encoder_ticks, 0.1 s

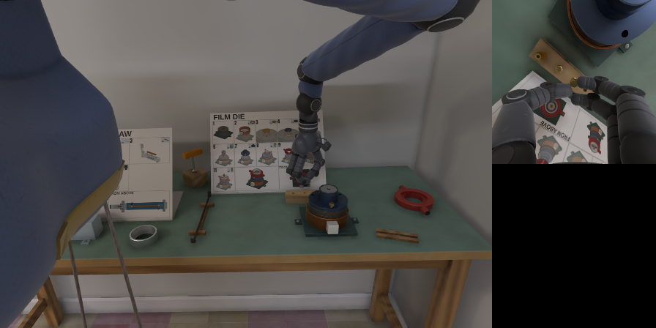R joints 79 54 -105 88 -66 -6 -12, 755 -468 901, 0 -1 -100, -72 69 0, 2, tips 0 -15 158, 15 13 161, -15 6 157. Torso joints 911. Base. Camera -254 -434 1410, 90 15 -41, 15 -99 -4
2950,2663,852,3051,1294,1978,1907,2,0,-15,158,15,13,161,-15,6,157,911,0,0,2048

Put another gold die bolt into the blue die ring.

2947,2692,874,3073,1275,1974,2118,0,0,-9,155,15,7,158,-15,6,157,912,0,0,2048
